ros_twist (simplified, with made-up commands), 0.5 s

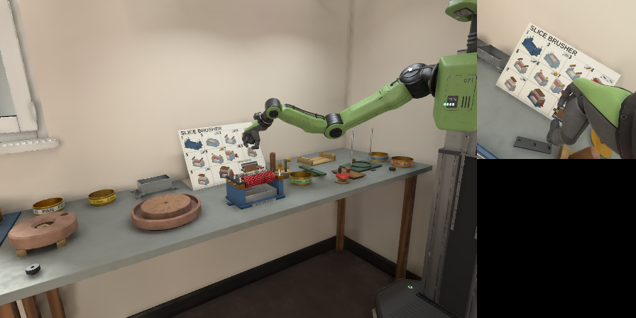R 566 -596 174, 15 -5 -99, 12 -99 6, 17, tips 17 24 106, 17 69 108, 6 43 74, -10 40 66. Base. Camera 1153 465 438, -43 -87 -25, -89 46 -5

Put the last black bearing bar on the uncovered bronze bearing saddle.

twist: {linear: {x: 0.000, y: 0.000, z: 0.000}, angular: {x: 0.00, y: 0.00, z: 0.00}}
gripper: {position: 0.018}
thumb: {thumb_x: 0.000, thumb_y: 0.000, thumb_z: 0.000}
index: {index_x: 0.000, index_y: 0.000, index_z: 0.000}
middle: {middle_x: 0.000, middle_y: 0.000, middle_z: 0.000}
ring: {ring_x: 0.000, ring_y: 0.000, ring_z: 0.000}
cmd_vel: {linear: {x: -0.075, y: 0.000}, angular: {z: -0.021}}
